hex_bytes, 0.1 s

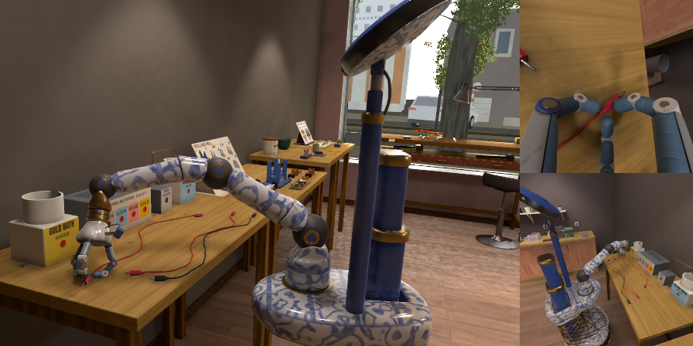R -428 508 1015, 0 86 -51, -86 -25 -43, 22, tips 0 -18 131, 17 10 132, -16 11 132. Base. Camera 1374, 1 20 98, 100 -4 0

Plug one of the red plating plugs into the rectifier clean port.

800800800800800800D638008267FF7E57EC7FF81A7F97FF800800800
